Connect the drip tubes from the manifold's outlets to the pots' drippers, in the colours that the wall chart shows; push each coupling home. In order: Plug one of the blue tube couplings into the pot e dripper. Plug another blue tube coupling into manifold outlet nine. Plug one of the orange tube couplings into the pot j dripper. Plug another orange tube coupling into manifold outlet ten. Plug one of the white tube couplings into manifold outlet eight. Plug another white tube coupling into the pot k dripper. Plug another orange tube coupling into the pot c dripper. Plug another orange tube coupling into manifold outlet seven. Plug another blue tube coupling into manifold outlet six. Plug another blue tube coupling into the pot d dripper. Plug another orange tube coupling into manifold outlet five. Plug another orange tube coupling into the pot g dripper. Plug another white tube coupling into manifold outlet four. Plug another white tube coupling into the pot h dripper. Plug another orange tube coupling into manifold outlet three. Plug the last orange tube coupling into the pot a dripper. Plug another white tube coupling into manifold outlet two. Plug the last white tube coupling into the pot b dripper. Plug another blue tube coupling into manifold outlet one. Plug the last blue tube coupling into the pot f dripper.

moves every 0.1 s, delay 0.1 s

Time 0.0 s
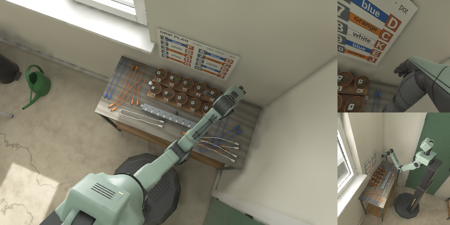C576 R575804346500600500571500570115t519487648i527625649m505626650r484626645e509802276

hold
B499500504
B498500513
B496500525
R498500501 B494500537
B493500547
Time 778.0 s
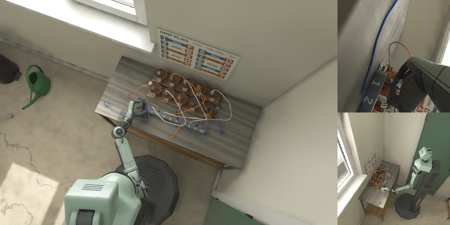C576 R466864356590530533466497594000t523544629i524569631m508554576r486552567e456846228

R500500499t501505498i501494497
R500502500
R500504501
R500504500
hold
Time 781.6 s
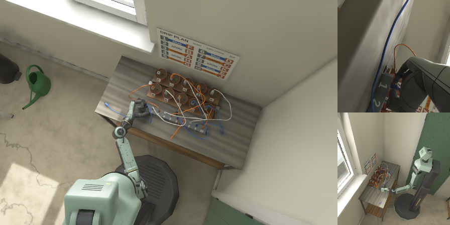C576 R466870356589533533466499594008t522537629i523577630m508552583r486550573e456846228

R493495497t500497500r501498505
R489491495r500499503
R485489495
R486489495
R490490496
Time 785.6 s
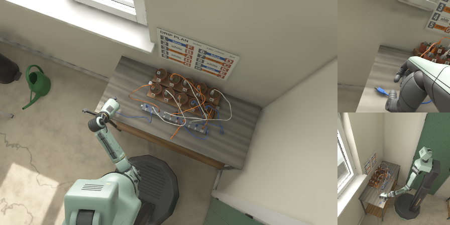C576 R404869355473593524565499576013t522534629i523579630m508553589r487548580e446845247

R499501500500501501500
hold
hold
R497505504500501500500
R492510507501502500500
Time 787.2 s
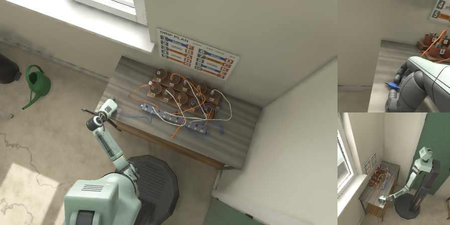C576 R398881360473592527570500572012t523534628i524578630m508553589r487548580e444844250

Rt499503500i500495500
Ri500495500
Rt499502500i500495500
Rt499503501i500495501
Ri500495501
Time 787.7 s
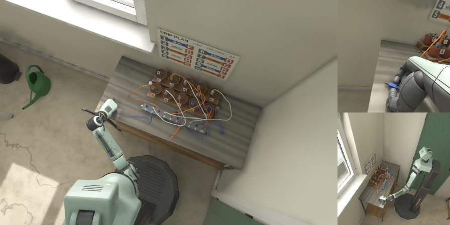C576 R399881360473592527570500572005t523538628i524571630m508553589r487548580e444844250

R500504499t499503500i500495500
Rt499501499i500498498
Rt500504498i501496497m500500497r500500497
Rt500508496i501493495m500500496r500500496
R501501499
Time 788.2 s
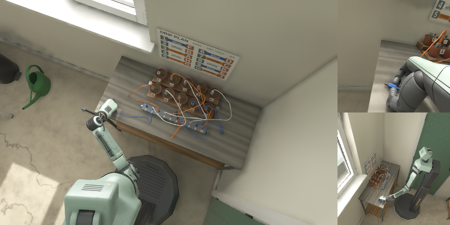C576 R398882360473592527570500572001t523540627i525567630m508553587r487549578e444844250

R501495500t500509497i501492496m500500496r500500497
R500486500m500500496r500500497
R500478500t501505499i501494498m500500496r500500497
R500476500t501502500i501496499m500500496r500501497
R500480500m500500496r500501497
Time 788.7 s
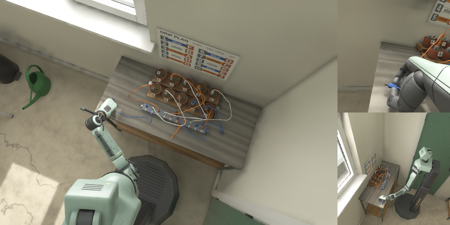C576 R399875360473593527570500572000t522541628i525567630m508553581r487549573e443844251

R500488500t501503499r500501497
R500495500m500501497r500501497
hold
hold
R503492500499500497500t500504498r500501499
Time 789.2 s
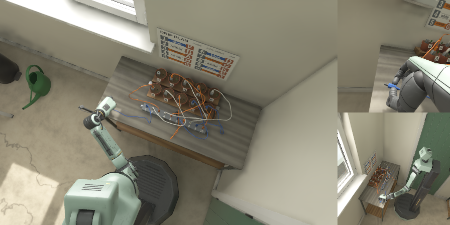C576 R399870359473593526570500572001t523540628i525567631m508554577r487550569e442844252

R507482500499499494500
R510473499498498492500t501505498i501495497
R514467499498498489500r500501499
R516462499497498488500t501506498
R518459499497498487500t501507497i501493496
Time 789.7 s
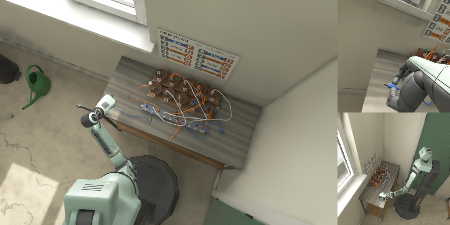C576 R404859359484596524568493573001t523540628i525567630m508554576r487551568e440843255

R520459499497498486500t501508497i501492496
R521459499496498485500t501509496i501491495
R523460500496498486500t502510496i502490495m500500499
R525462500496498486500t502511495
R528464501496498486500t502512495i502489494
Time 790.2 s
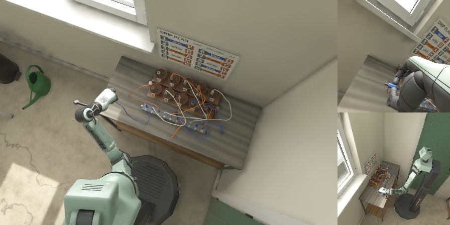C576 R416837358507598518561481577000t523541628i525566630m508554576r487552567e434839265

R530465502496498486500
R532467504496498486500
R533471505495498486500
R536475506495497486500
R538478508495497485500
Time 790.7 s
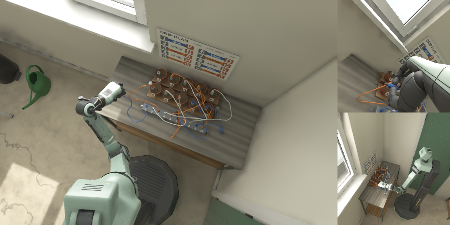C576 R434818359532594511552473581000t523541628i525566630m508554575r487552567e431835275

R539483510494497485500
R539488513494497485500
R539494517494497484500
R539500520493496483500
R537507522493496484500
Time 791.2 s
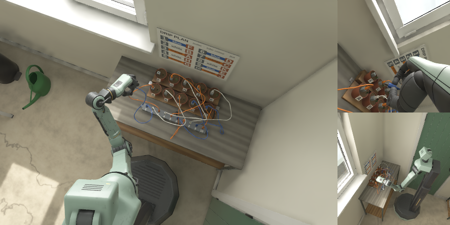C576 R456810366557582503538470588000t523541628i525566630m508554575r487552567e436833282

R534513525493496485500
R530520528492495485500
R526525530492494485500
R521529531492494485500
R517531532493494486500
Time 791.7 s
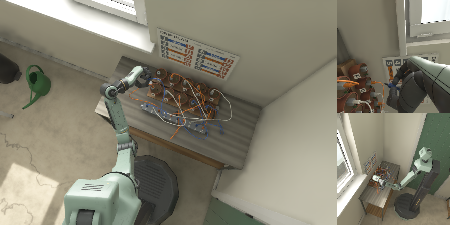C576 R476816380578562496523477594000t523541628i525566630m508554575r487552567e442833283

R513531533493494488500
R511531532493495489500
R509528530494495491500
R506524526494495493500
R504518520496496494500
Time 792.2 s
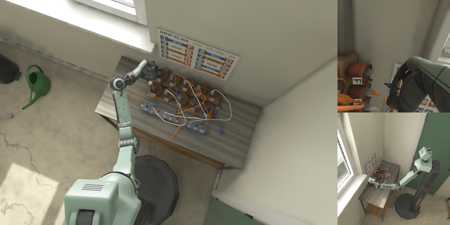C576 R484831397591542495511488599000t523541628i525566630m508554575r487552567e444831288

R502513514498497496500
R500507507
hold
Rt502510496i501491496
R500500500500499500500t502507498i501494498
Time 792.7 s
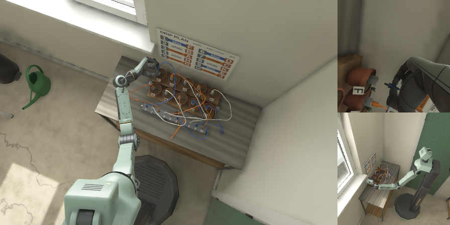C576 R486837404593536497507492599000t523541628i525566630m508554575r487552567e445829291

Rt502505498i501495498
R500501500
R499504500498499500500
R499508500496499501500
R499510500497499501500
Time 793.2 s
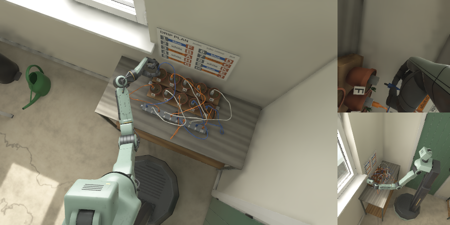C576 R485838404593536498505493600000t524541628i525567632m508554575r487552567e445829291

R500511500498499500500
R500510500
R500507500
hold
Rt501506498i501493497
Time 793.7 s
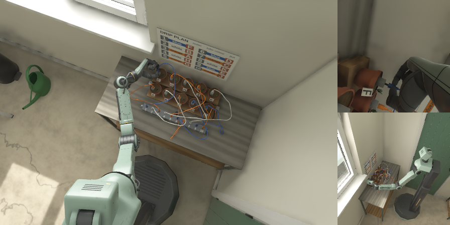C576 R485842404593536497504497600000t524541628i525567632m508554575r487552567e445829291

Rt501507497i501492496
Rt501508496i501491495
Rt502512495i502488493m500500501r500499501
Rt503519490i504482488m500500502
Rt504525485i506477483m500500501
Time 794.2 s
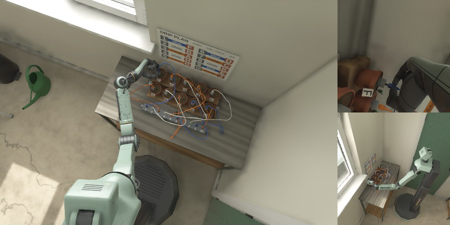C576 R485843404593536497504497600000t523541628i525566631m508554576r487552567e445829291

hold
Rt504526485i505476484m500500499
R500503500r500501499
R500506499
R501509498
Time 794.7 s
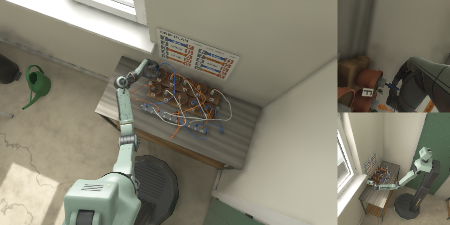C576 R485843404593536497504496600000t523542629i525566631m508554576r487552568e445829290

R501512498
R501514498i505476482
R501516497
R501516497t504525485
hold
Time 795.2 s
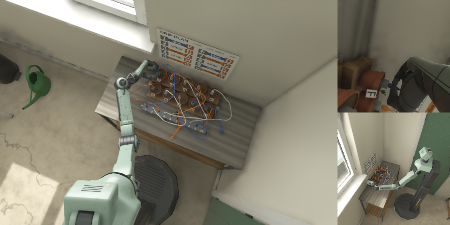C576 R485845403593536498504495600000t522542628i525567632m508554576r487552567e445830290

hold
hold
R501507500
R501504501t504519489i504480487
R501503501t501507497i501493496
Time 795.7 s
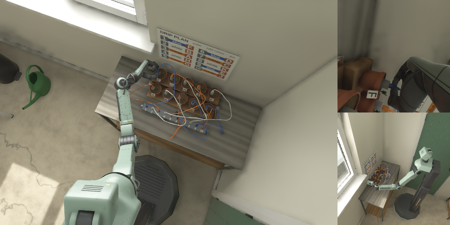C576 R485846404593536497504496600000t521542628i525567632m508554576r487552567e445829290

Rt499500500i500501500
Rt500499500
Ri500501500
Rt501500500i500501500
Rt501498500i500503500
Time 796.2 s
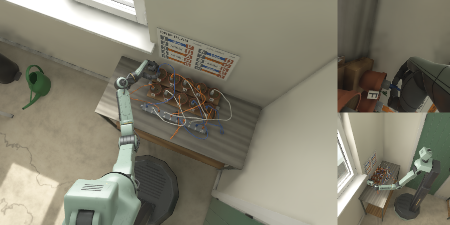C576 R485846404593536497504497600002t520540629i525568632m508554576r487552567e445829290

Rt501494499i499509499m500499504r500498503
Rt502492500i499509499m500498508r500497507
Rt501495500i499505499m500498509r500497509
R499499500i500502500m499500507r500498508
R496497500i499502500m499501506r500500505
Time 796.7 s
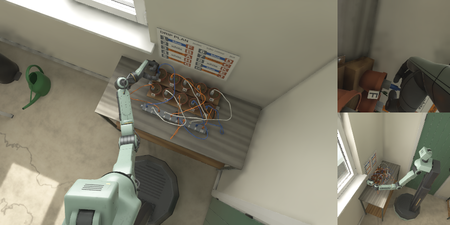C576 R485846404593536497504497600012t522533628i523577631m508551584r487549575e445829290

R492494500r500500503
R487491501t500501500
R485488501r500500501
R486488500
R489490500
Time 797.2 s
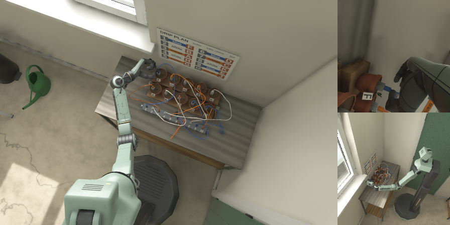C576 R479842404593536498504496600013t522534628i523580631m508552589r487549579e443829291

R494495500
R498498500
hold
hold
R497493497
R494485494499500500500
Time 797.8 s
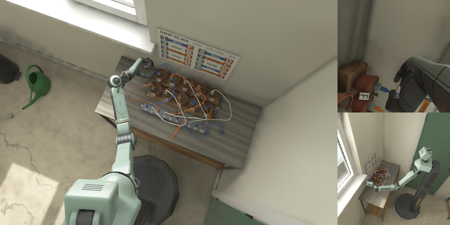C576 R477839404593536497504497600013t522534628i523580631m508552589r487549579e441828292

R491479490497502498500
R489478485496504496500
R488480478493506494500
R488483472491508492500
R489484467490509491500
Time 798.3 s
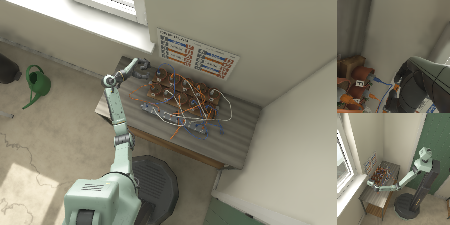C576 R472829397595530491509503600013t522534628i523580631m508552589r487549579e438828291

R488486463489509490500
R487488460489508490500
R485490459489507490500
R484492458490507490500
R483494457490506490500
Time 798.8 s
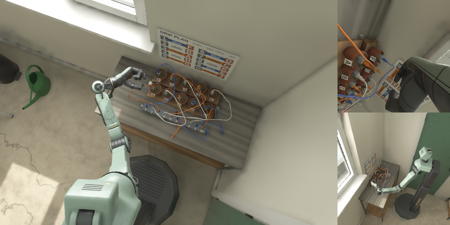C576 R465821375596510474524519595013t522534628i523580631m508552589r487549579e433830286

R484497456491504490500
R487499455492504490500
R491501454492504489500
R495503453493504489500
R501504454493504489500
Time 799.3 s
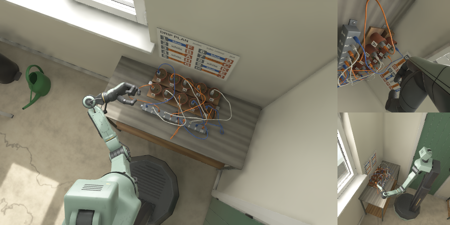C576 R457818351594488468534528590013t522534628i523580631m508552589r487549579e433837272

R508505455494504488500
R516506457495505487500
R523507460495505488500
R529508465495506489500
R534510468496506489500
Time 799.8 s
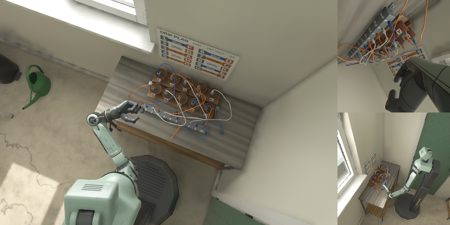C576 R463820326587465465546529584013t522534628i523580631m508552589r487549579e443844252

R536512471496505490500
R535513475497505492500
R530515478497503494500
R524516481497502496500
R517514486498501497500
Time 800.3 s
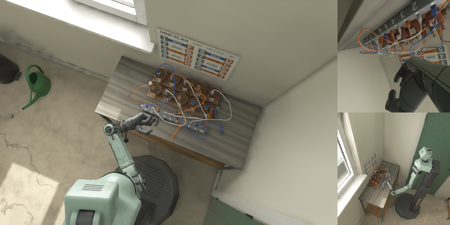C576 R482827310576448461558526577013t522534628i523580631m508552589r487549579e455846232

R511511490
R505506495
R501502499
R500500500500500500500
hold
R500500500
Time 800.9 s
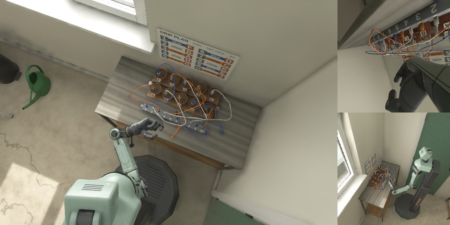C576 R486830306574446461559526576013t522534628i523580631m508552589r487549579e456846229

hold
R499497500t501496500i500503499
R498492500t500492500i499506499
R498487500t500489502i499509500
R497482499t498489505i498510505
R496478499t497489511i497510510
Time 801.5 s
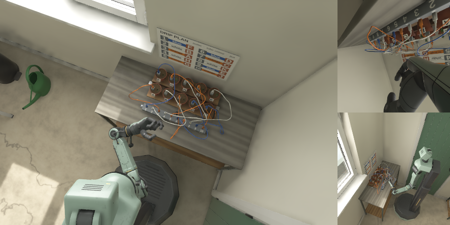C576 R486826306574446461559526576025t522525630i522587631m507553589r487549579e456846229

R496476499t496490514i498508513
R495474499t499492514i499509514
R495474499t502494509
R496477499t502497504
R496480500
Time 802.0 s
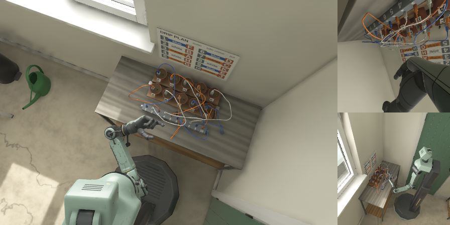C576 R483812305575446461559526576047t520511648i520602649m507553589r487549579e456846230

R497483500
R498487500
R499492500t499500500
hold
hold
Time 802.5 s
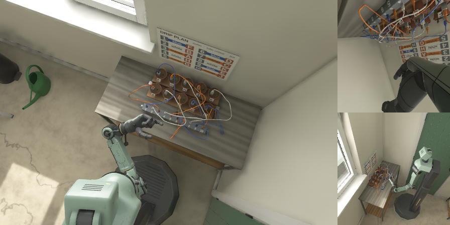C576 R482805305574446461559526576047t520511648i520602650m507553589r487549579e455846232

hold
hold
hold
hold
hold
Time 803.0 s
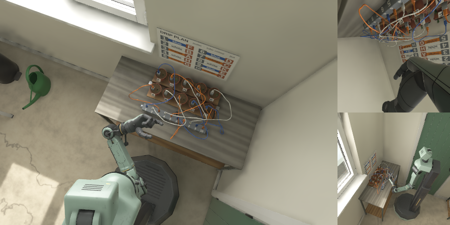C576 R482805305574446461559526576047t519511648i520602650m507553589r487549579e455846232

hold
hold
hold
hold
hold
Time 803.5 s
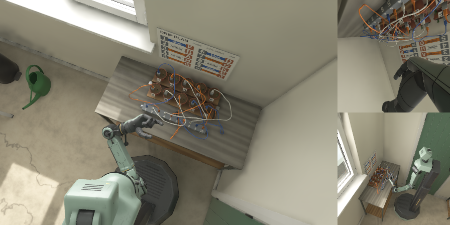C576 R482805305574446461559526576047t519511648i520602650m507553589r487549579e455846232

done
